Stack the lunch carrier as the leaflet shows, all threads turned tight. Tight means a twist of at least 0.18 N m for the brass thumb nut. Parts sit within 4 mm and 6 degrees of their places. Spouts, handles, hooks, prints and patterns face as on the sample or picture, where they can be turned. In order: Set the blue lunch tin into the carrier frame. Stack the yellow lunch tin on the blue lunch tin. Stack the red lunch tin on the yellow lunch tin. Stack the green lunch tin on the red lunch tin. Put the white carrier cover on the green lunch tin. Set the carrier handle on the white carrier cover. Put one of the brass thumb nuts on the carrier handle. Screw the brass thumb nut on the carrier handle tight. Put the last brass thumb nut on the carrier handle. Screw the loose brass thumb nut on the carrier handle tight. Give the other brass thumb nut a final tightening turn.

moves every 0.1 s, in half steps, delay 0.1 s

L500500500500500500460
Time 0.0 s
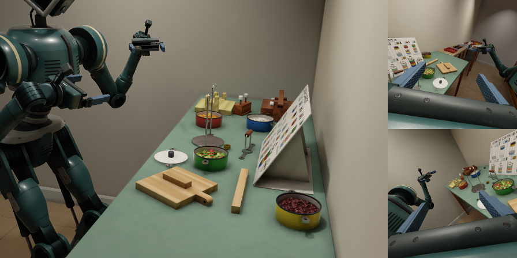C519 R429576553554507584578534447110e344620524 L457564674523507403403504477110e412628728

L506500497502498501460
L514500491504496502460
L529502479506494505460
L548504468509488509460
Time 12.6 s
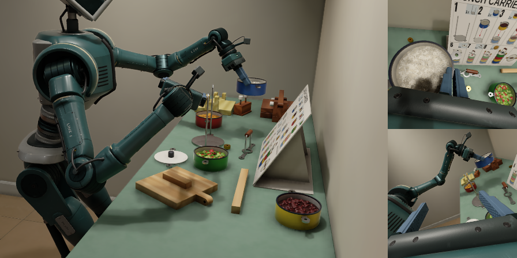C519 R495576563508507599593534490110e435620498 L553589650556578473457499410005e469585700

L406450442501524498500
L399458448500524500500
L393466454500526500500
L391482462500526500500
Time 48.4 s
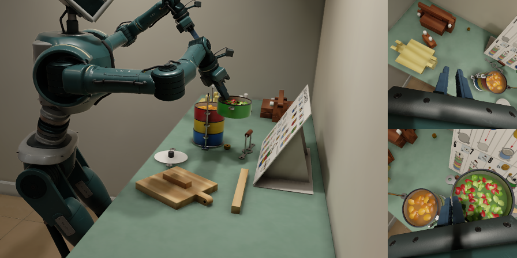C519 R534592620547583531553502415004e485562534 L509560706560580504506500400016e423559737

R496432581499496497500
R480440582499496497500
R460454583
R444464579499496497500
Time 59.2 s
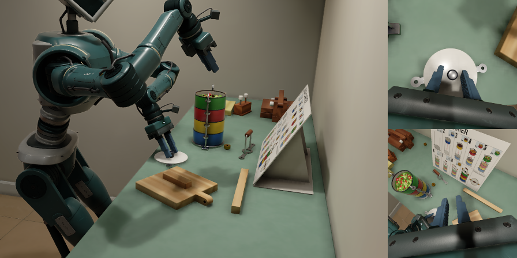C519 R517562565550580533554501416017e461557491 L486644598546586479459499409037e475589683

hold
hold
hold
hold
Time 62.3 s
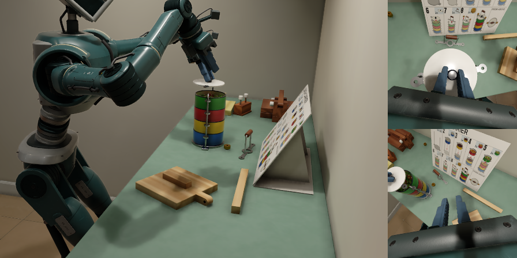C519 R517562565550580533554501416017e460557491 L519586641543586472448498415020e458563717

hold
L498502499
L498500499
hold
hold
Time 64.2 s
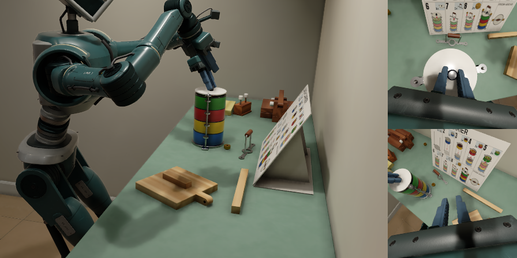C519 R517562565550580533554501416017e460557491 L520593641543586473448500414020e458566717

L498510499
L498508499
L500506500
L500504500
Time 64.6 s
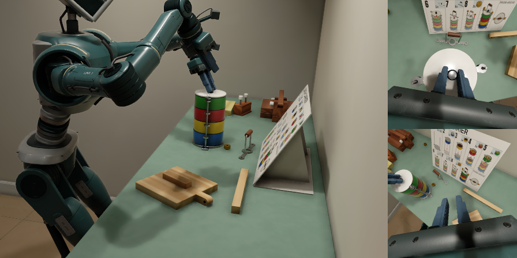C519 R517562565550580533554501416017e460557491 L520595641543586473448500414020e458567718

hold
hold
L499504502500500500512
hold
hold
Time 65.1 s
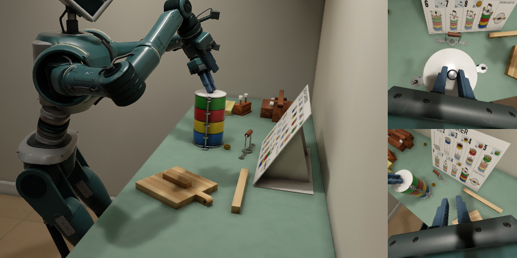C519 R517562565550580533554501416017e460557491 L520596641543586473448499414026e458567718

hold
R504500505498500499517 L502498501
R510502512496498498500 L500492500
R520510526495494497500e510498507 L500476504e499482502
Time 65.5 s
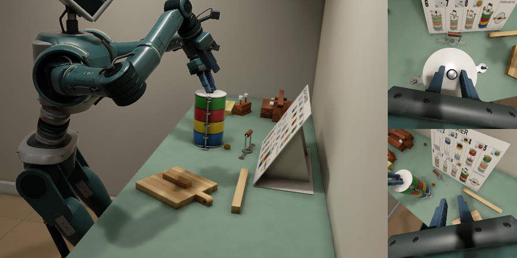C519 R518562566550580533555500416032e461556492 L520595641543586473448499414032e458567718

R533522542493490496500e530502529 L499458511500498500500
R543538556490486493500 L498442526499492497500
R549556566487482491500 L494432546499484497500
R550570569485480490500 L489430569499478497500
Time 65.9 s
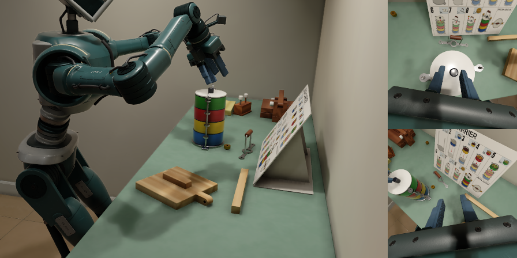C519 R524568575550580532561494421034e466557497 L520586645545585474451499413032e457563719

R550574569485480490500 L485432585500476496500
R547576565488478489500 L484442597500474496500
R547578565486478488500 L484448604498472495500
R546580564486480488500 L483454606498472495500
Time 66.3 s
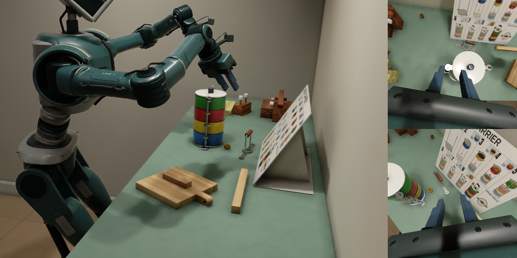C519 R535583589551580532571481433034e475562507 L517573663551584483468500405032e448558726

R546580564485480490500 L482458608498472495500
R544582563485480490500 L482464610500472496500
R542582562486478488500 L482468612500470496500
R539584563488478489500 L482474608500472496500
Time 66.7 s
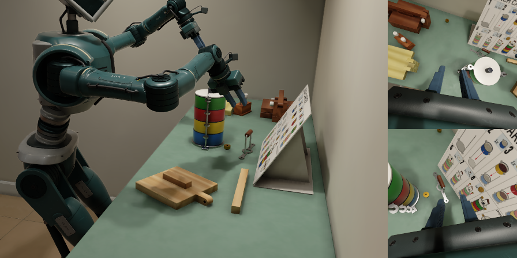C519 R544601602552580530579469446034e481568519 L513565686557582493488500401032e435558733

R537584564488480489500 L484480597500476496500
R532582559487482491500 L488488575499482497500
R524576553490486493500 L491494552499488497500
R516560540494490495500 L495496527500492500500
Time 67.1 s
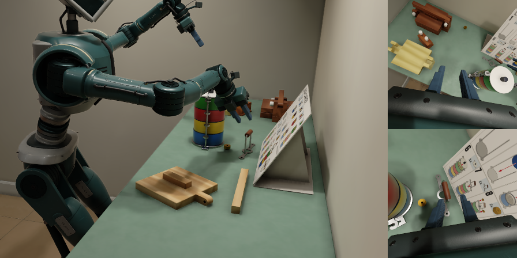C519 R551618615553579530583459461034e485575532 L510561704560580501503499400032e425560737

R507540526 L497498510
R504522513499498497500
hold
hold
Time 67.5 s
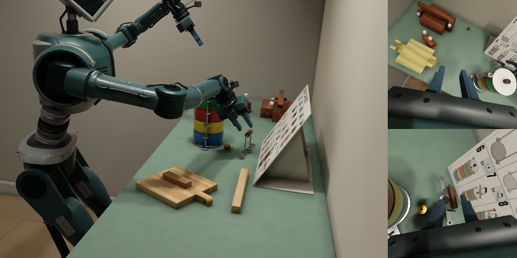C519 R553626620554579530583456465034e485579539 L509561707560580503506499400032e424560737

hold
hold
hold
R500498500
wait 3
R505504503
R509510505
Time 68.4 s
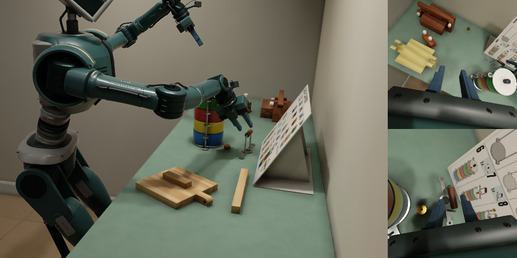C519 R553625620554578530583456465034e485580539 L509561707560580503506499400032e424560737

R512520508
R516528508
R517530506
R514526503
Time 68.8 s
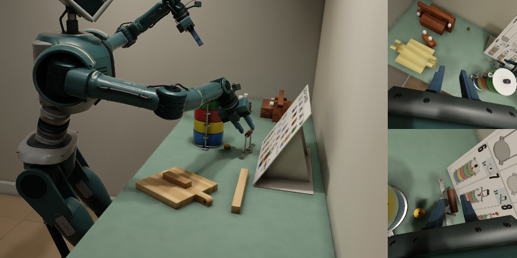C519 R556630621554579530583456465034e485582543 L509561707560580503506499400032e424560737

R509518500
R505510498
hold
R500502500
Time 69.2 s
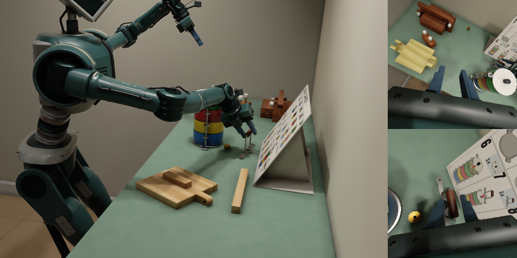C519 R557633621554579530583456465034e485583544 L509561707560580503506499400032e424560737

R500502500500500500466
hold
hold
hold
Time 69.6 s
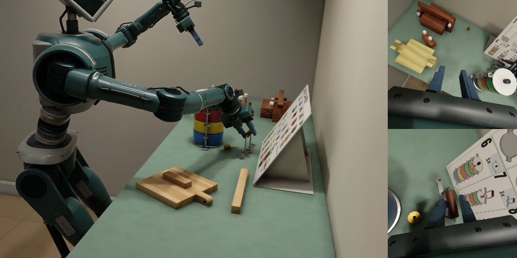C519 R557634621554578530583456465025e485583544 L509561707560580503506499400032e424560737

hold
hold
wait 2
R500492500
R499482497
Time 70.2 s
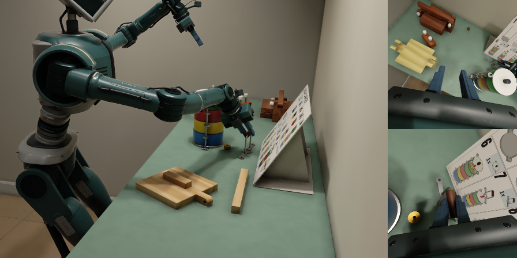C519 R557633621554579530583456465016e485583544 L509561707560580503506499400032e424560737

R502462492
R502444488500498500500
R500420482500494500500
R494406481500492500500
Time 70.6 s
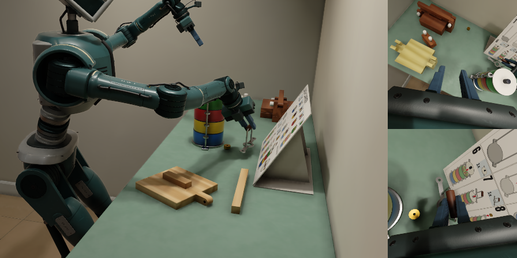C519 R557625619554578531583456466016e485580542 L509561707560580503506499400032e424560737

R487398486500492500500
R479396498500492500500
R469398509500492500500
R462400517500492500500
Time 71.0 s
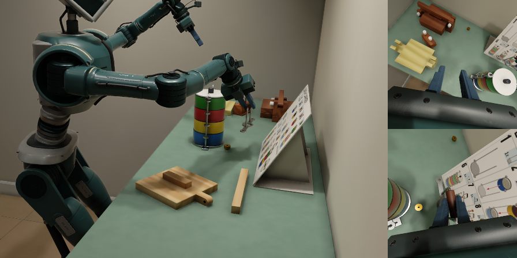C519 R554603617552578534585456471016e486570537 L509561707560580503506499400032e424560737

R456406524500490500500e498446504
R449410532500490500500 Le495496502
R443416540500490500500
R439422545500492500500
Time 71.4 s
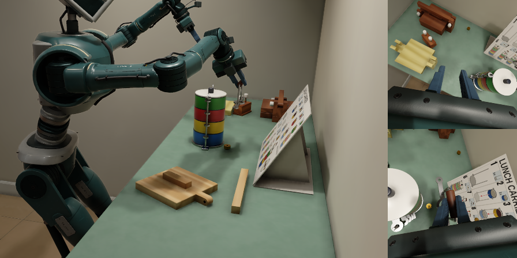C519 R545583623550578538587456476016e485560537 L509561707560580503506499400032e424560737

R433434551500492500500
R430444556500492500500
R429468558500490500500
R435492552500492500500
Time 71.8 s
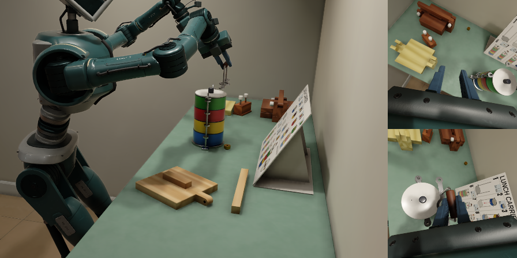C519 R531570634548578541588456482016e485551543 L509561707560580503506499400032e424559737

R450514540500494500500
R466526527
R481528515
R492520507500498500500
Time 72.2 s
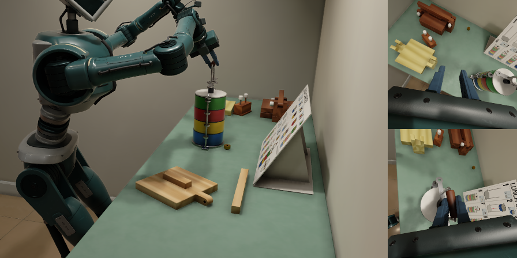C519 R522573642546578543588456485016e485550548 L509561707560580503506499400032e424559737

R499510502
hold
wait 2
R500502500
R500504500
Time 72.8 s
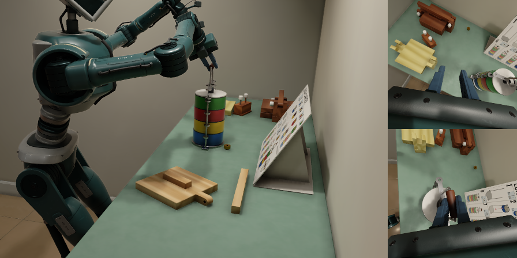C519 R521575642546578543589456486016e485551548 L509561707560580503506499400032e424559737

R500506500
R500508500
R500510500
R500510500
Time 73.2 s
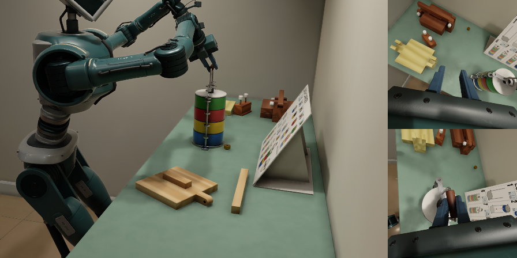C519 R521576642546578543589456486016e485552548 L509561707560580503506499400032e424559737

R500510500
R500510500
R500510500
R500510500
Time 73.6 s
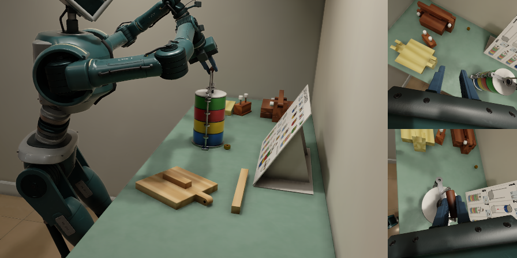C519 R521578642546578543589456486016e485553547 L509561707560580503506499400032e424559737

R500512500
R500512500
R500510500
R500508500
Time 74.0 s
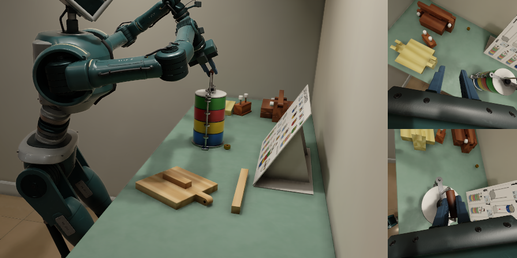C519 R521581642546578543589456486016e486554547 L509561707560580503506499400032e424559737

R500508500
R500508500
hold
hold
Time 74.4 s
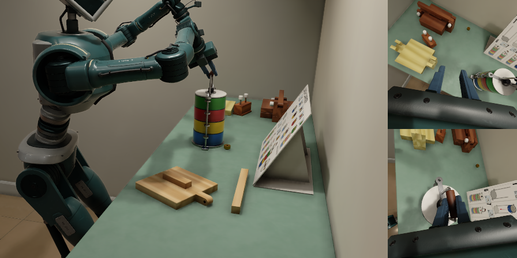C519 R521582642546578543588456486016e486555547 L509561707560580503506499400032e424559737

R500504500500500500513
hold
hold
hold
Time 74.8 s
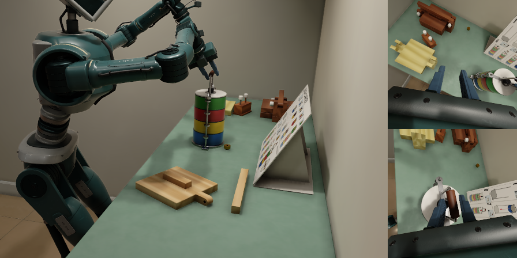C519 R521583642546578543588456486029e486555547 L509561707560580503506499400032e424559737

R498498499
R496492500
R493480496502502501500
R486464488501504503500
R482452470504510505500
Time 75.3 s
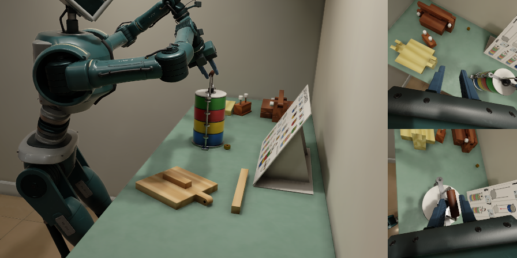C519 R520581642546578543589456485029e486554547 L509561707560580503506499400032e424559737

R477446448508518506500 L500500500
R476450425511524510500
R473460408511528513500
R472470398513530514500
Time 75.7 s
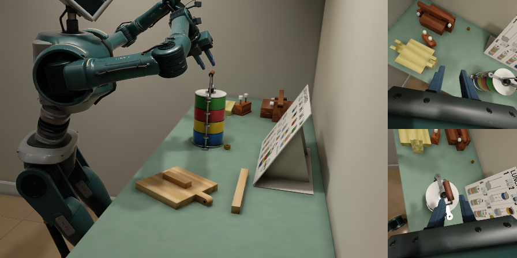C519 R515569630547578541588462471029e483549535 L509561707560580503506499400032e424559737

R470476392515532515500
R469482390515532515500
R470488388515532515500
R472490389513532514500
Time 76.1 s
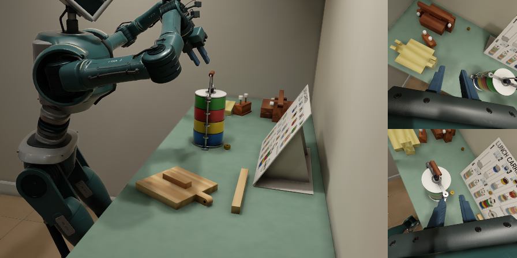C519 R509564608549578539582475448029e478551516 L509561707560580503506499400032e423559737

R472490389513532514500
R469492390515532515500
R468494387515532515500
R472496393513530514500
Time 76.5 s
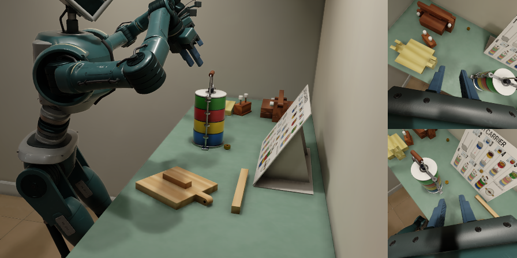C519 R503562588550579536571487431029e470553502 L509561707560580503506499400032e423559737

R474498406511526513500
R479498426510520512500
R485498450507514508500
R494500472503508504500
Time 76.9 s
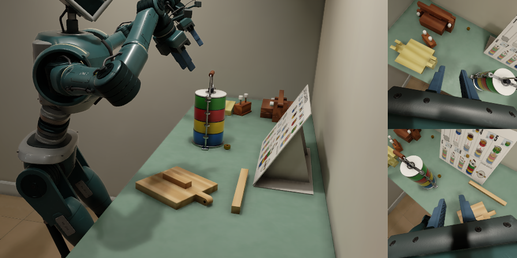C519 R498562568550580534558499418029e456556488 L509561707560580503506499400032e423559737

R498502490
hold
R500500500
hold
B501501499
B503505497
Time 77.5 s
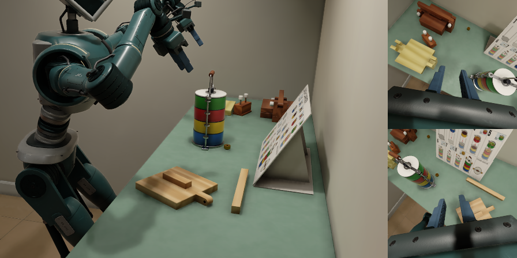C519 R497562564550580533555501416029e453557485 L509561707560580503506499400032e424559737

B506510493
B510516488
B514522484
B517526481
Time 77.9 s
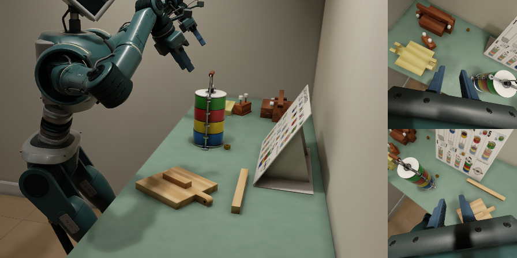C519 R498561566550580532553501415029e453557488 L513560708560580502504499400032e428559740

B519530479
B521533477
B523535475
B524537474
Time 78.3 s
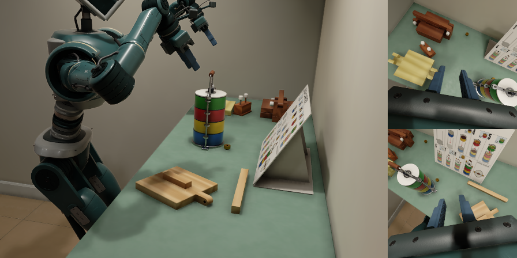C519 R503561572552580529548501412029e453557497 L526561713560580498498499400032e443559750

B525538473
B524537473
B524536473
B522534475
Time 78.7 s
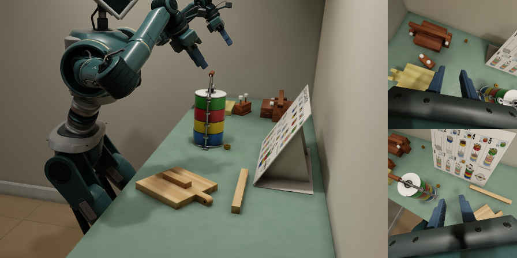C519 R509561580554580525541501409029e454557509 L544561719559580494490499400032e464559762

B521532477
B518528480
B516524483
B512520486
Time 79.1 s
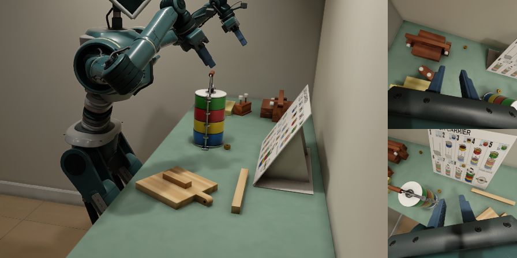C519 R516562587556580521534501406029e456557520 L561561722559580489483499401032e486559772

B509515489
B505509493
hold
hold
